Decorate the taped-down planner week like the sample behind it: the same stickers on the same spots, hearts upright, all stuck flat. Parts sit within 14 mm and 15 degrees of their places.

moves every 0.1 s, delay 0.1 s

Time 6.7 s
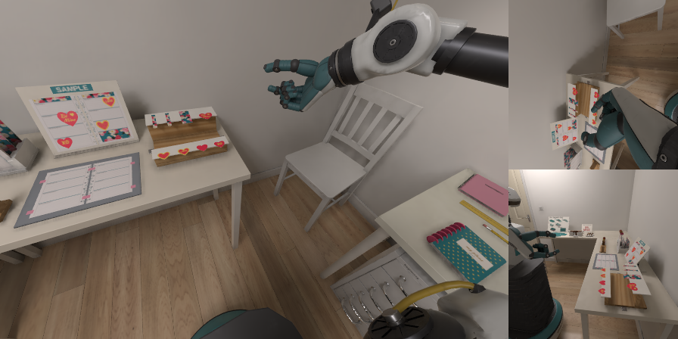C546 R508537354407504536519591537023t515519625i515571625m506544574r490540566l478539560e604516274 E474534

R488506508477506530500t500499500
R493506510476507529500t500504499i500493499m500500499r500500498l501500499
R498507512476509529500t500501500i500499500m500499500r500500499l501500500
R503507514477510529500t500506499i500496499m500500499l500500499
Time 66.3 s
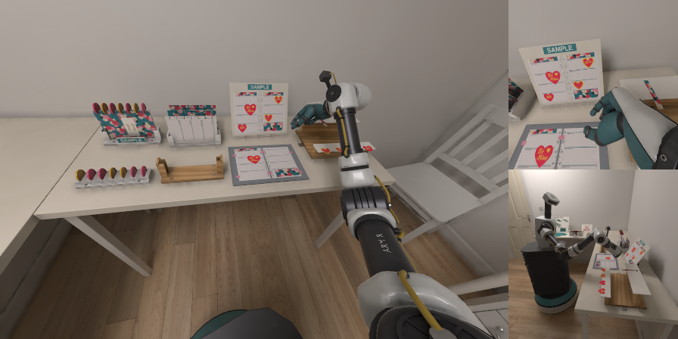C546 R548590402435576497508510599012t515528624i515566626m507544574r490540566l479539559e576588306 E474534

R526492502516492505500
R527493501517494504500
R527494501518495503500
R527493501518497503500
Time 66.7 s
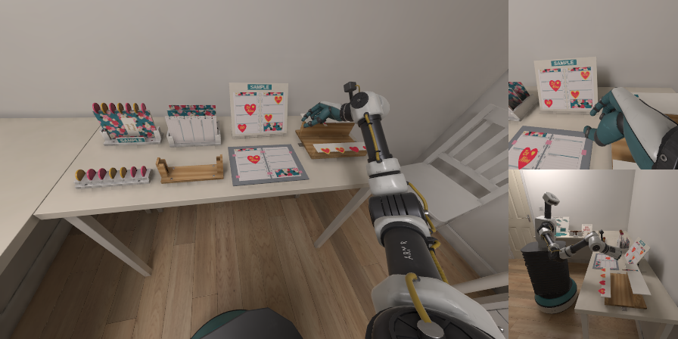C546 R559587404431572509498485599012t515528624i515566626m507544574r490540566l479539559e590584299 E474534

R526494502518499502500
R527495502519500501500
R526496502519502500500
R525497503518504499500
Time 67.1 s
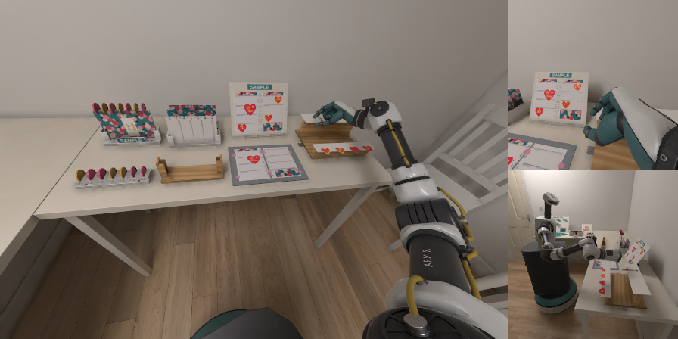C546 R571586406430566528498459591012t515528624i515566626m507544574r490540566l479539559e599579292 E474534

R525499504518505499500
R525502505517506498500
R525505507517508497500
R520508508514507497500
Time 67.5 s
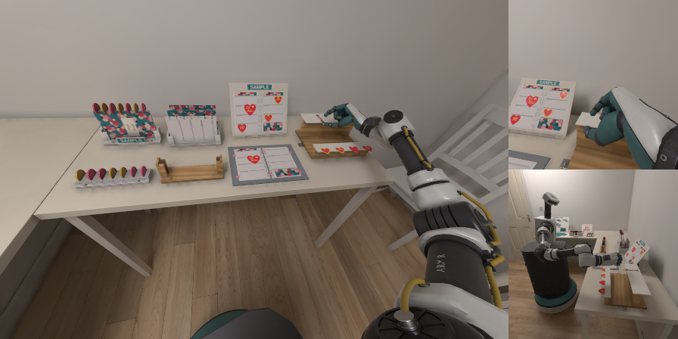C546 R582587410436558550504437578012t515528624i515566626m507544574r490540566l479539559e603577288 E474534

R514512509510506498500
R507511508506503499500
R502510506
R499506503
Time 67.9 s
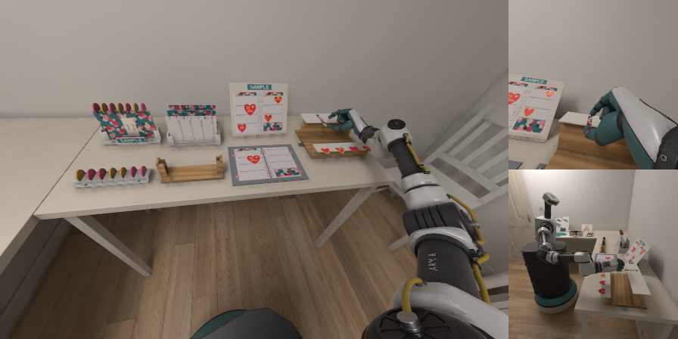C546 R587592415440554559507430571012t515528624i515566626m507544574r490540566l479539559e599581291 E474534

hold
hold
hold
hold
hold
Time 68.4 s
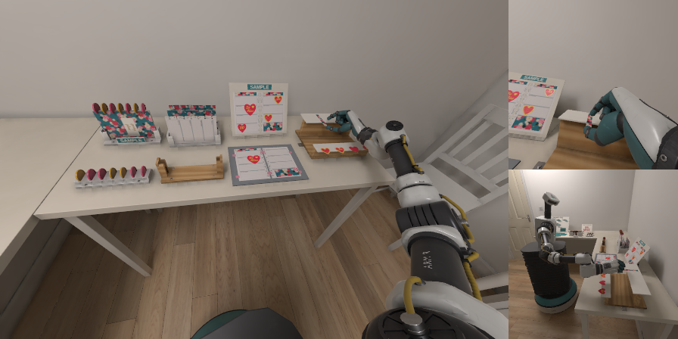C546 R587593415440554559506430571012t515528624i515566626m507544574r490540566l479539559e598582292 E474534

R499497497
hold
R499497497
hold
hold
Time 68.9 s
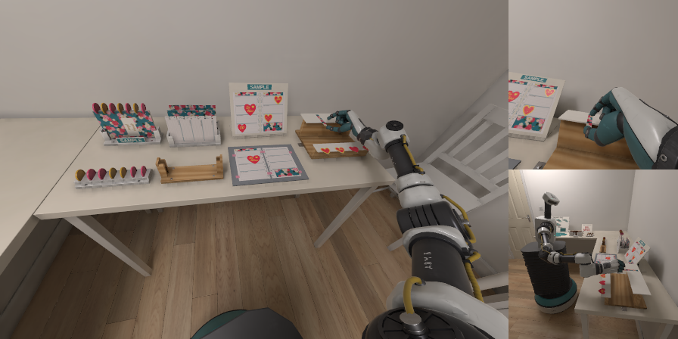C546 R587593415440554559506430571012t515528624i515566626m507544574r490540566l479539559e598582292 E474534

R498504506t500505500i500493500
R496510513
R494508511t500505500i501493500
Rt500501500i501493500
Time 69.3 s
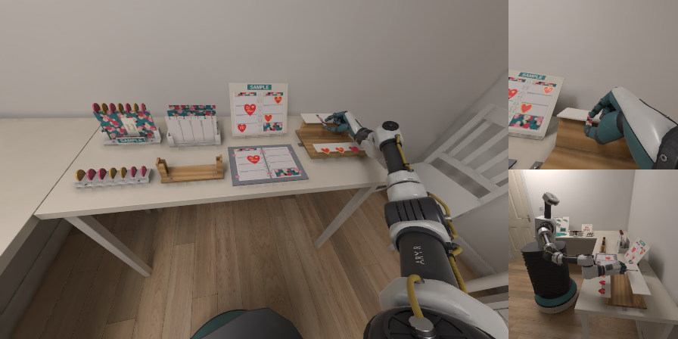C546 R586597419440554559506430571005t515532624i516560626m507544574r490540566l479539559e591583298 E474534

Ri501493500
Rt500498500i501493499
Rt500506499i501494498m500500499r500500499
Rt500506500i500497499m499500500r500499500
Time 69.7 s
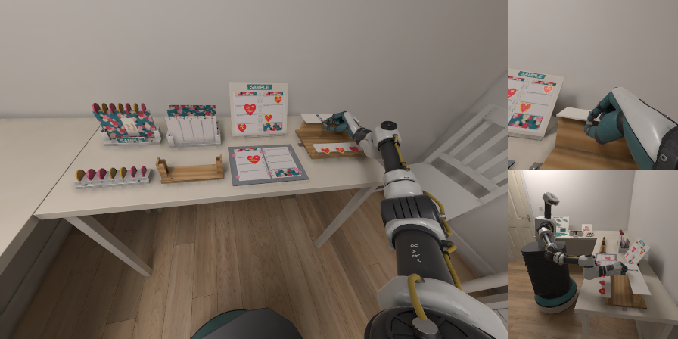C546 R586597419440554559506430571001t515532625i517551625m507544574r490540566l479539559e591583298 E474534

Ri500501500
Rt500502499i500499499
R498495499t500505498i501494498m500500499r500501498l500500499
R498491499t500503498m501500497r500500497l500500497
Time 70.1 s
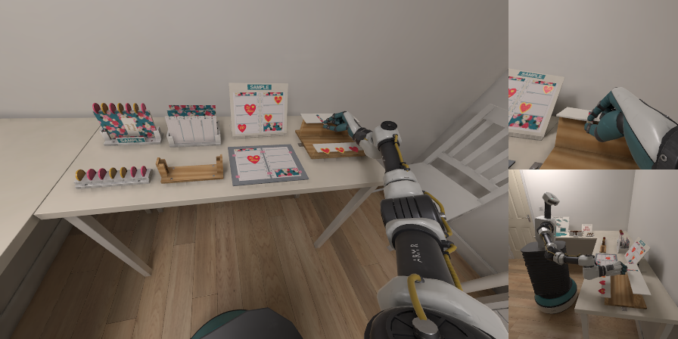C546 R586596419440554559506430571000t515534624i517552625m506544574r490540566l479539559e591583298 E474534

R499486498i501496499r500500497
R499481499m500500497r500500497l501501498
R499471499m500500497l501501498
R498463499r500501498
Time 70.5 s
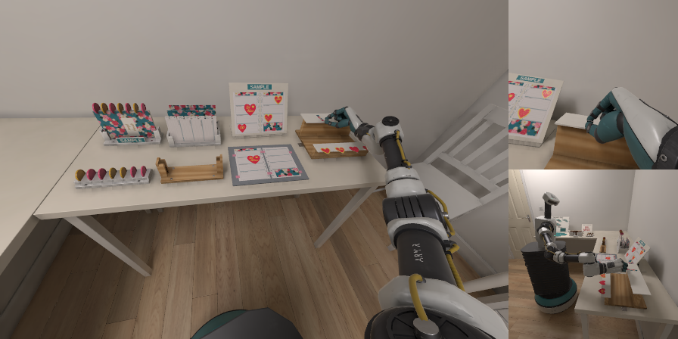C546 R586589420440554559506430571000t516536623i517549625m506544570r490540562l479540556e592581298 E474534

R499458498l500500499
R500460497500501500500
R499473497
hold
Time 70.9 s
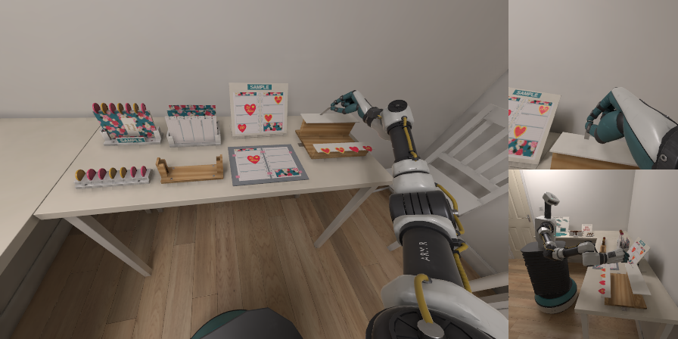C546 R586575420440554559507430571000t516536623i517549625m506544568r490541561l479540555e594578298 E474534

Rt500501500
hold
R498496498499500500500
R494491496495499499500
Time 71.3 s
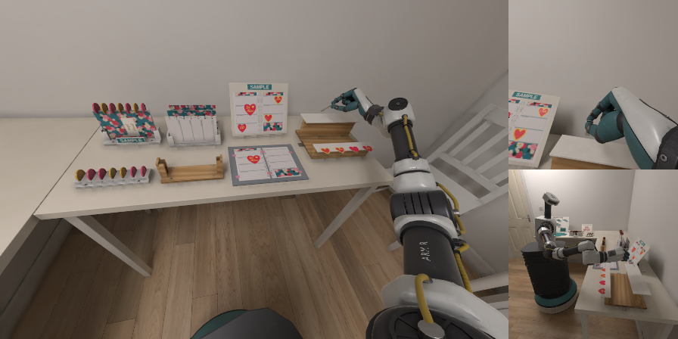C546 R586574420440555559507431572000t516536623i517549625m506544568r490541561l479540555e594578298 E474534

R490486495489498499500
R487487494484499498500
R484492494482501498500
R484497494482503497500
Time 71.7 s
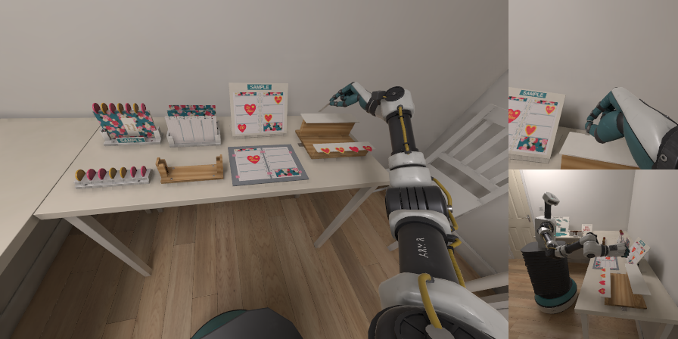C546 R581571418441567545505447585000t516536623i517549625m506544568r490541561l479540555e590577302 E474534

R484499494482505497500
R485500493483507497500
R485500493483508497500
R485501493484509497500
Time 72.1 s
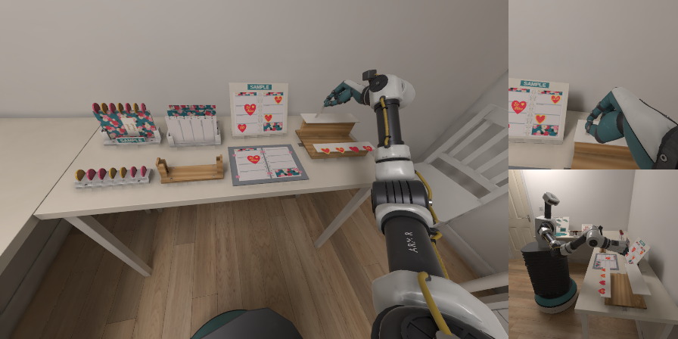C546 R575572416447579531511470595000t516536623i517549625m506544568r490541561l479540555e583578307 E474534

R484501493485511496500
R484502493487512496500
R484502493488513496500t500502500
R484503493489515496500i500498499m500500499
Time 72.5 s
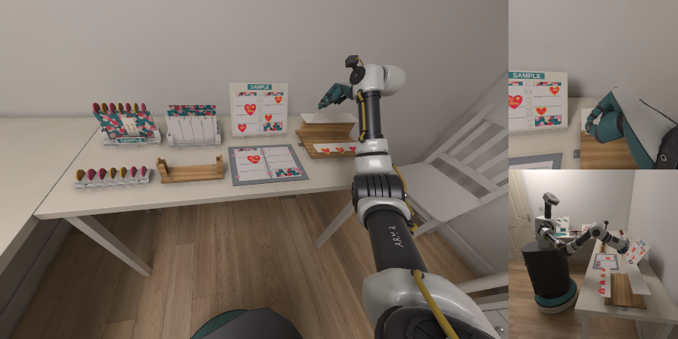C546 R568574413456587523527489596000t516536624i517549625m506544568r490541561l479540555e573580312 E474534

R485503493490516495500t500503500i500497499r499501499l500500499
R485504493492516495500t500503499i500496499m500500499
R484504493493517495500m500500499r500501499l500501499
R485504493495517496500
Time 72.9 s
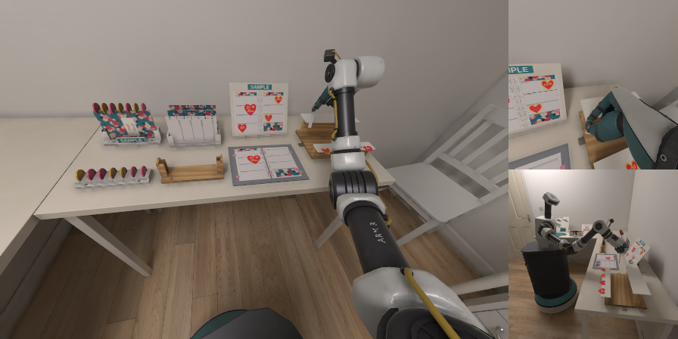C546 R562577411467592521550498587000t515536624i517549625m507544567r490542560l478540554e560583315 E474534

R485504493496518496500
R486504493498518495500t501504499
R486504493499518495500r500500499
R486505493501518495500
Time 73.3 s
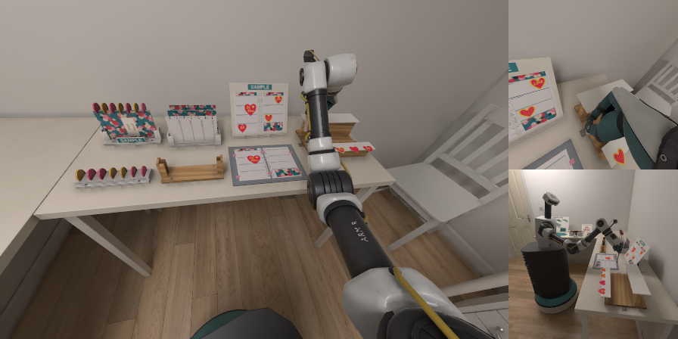C546 R557579408478594525571498571000t516536624i517548625m507544567r490542559l478541554e548586317 E474534

R487505493502518495500
R487505493503518495500
R487505493504518496500t500503499i500498499
R487506493506517496500r500500501
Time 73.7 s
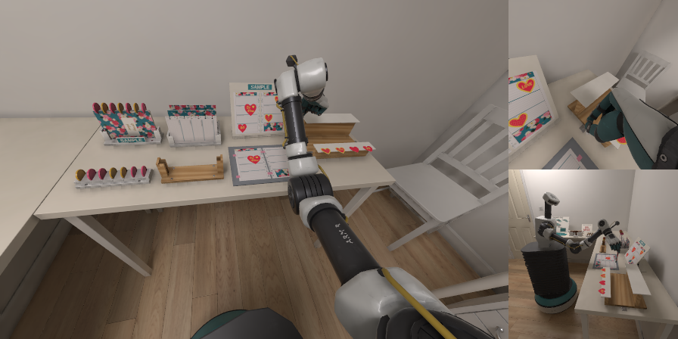C546 R552582406492594533587490549000t516536624i517548625m507544567r490542559l478541554e537590315 E474534

R487506493507517496500m500500501l501499501
R487506494508516496500
R488506494508516496500
R488509493509516496500
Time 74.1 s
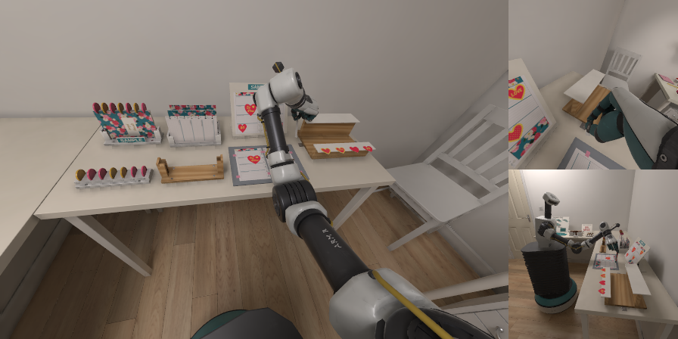C546 R547585405507590544595480524000t515536624i517549625m507544568r490542560l479540555e528594312 E474534

R488510493510515496500
R489514494510514496500
R490518495510512496500
R493522496506507498500
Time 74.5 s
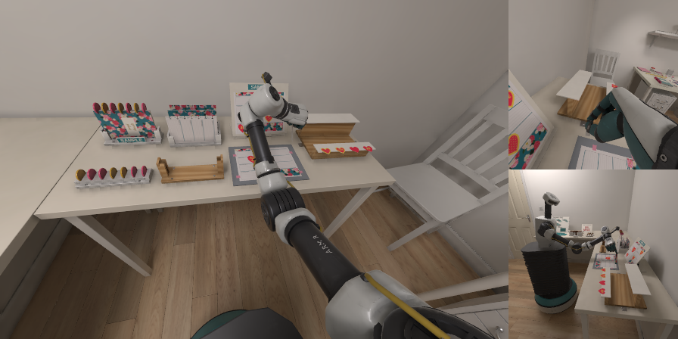C546 R543592403523582553596473501000t515536624i517549625m507544568r490542560l479540555e522599308 E474534

R495523497
R491519497500500503500
R485517496499500506500
R482515495499500508500
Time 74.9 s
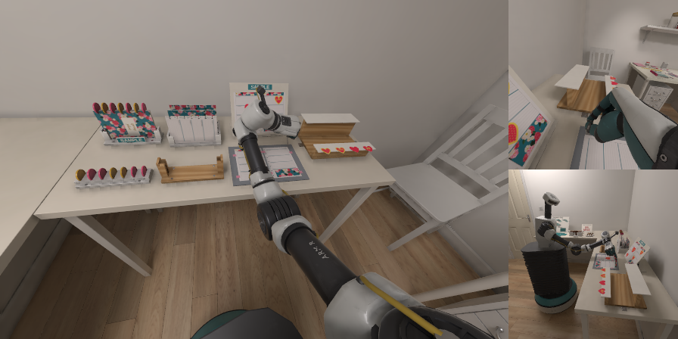C546 R539601402521582554597476498000t516536624i517549625m507544568r490542560l479540555e520602306 E474534

R482516495498500509500
R484517496498500509500
R487516497498500509500
R490516497498500508500
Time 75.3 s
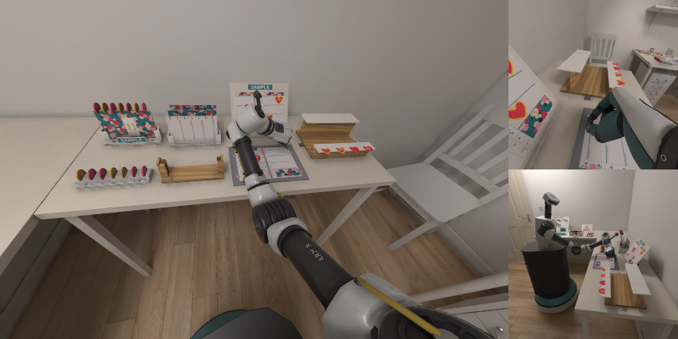C546 R532609401510585551599489499000t515536624i517549625m507544568r490542560l479540555e518603304 E474534

R493514497499500507500
R496513498499500506500
R497510498499500505500
R499505498
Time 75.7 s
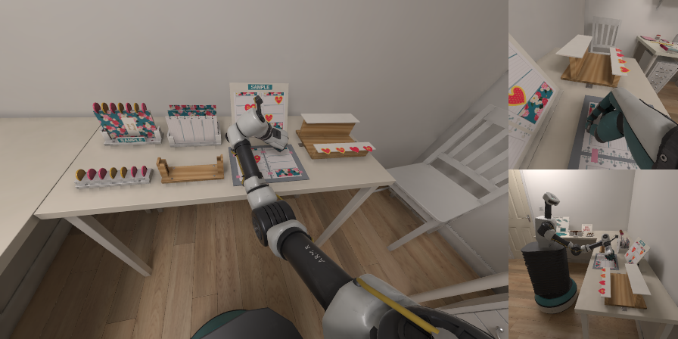C546 R530616400502587550600498499000t516537624i517549625m507544568r490542560l479540555e519605303 E474534

hold
hold
R500499499500494498500t499502500
R499499500500489497500t500501500i500499500
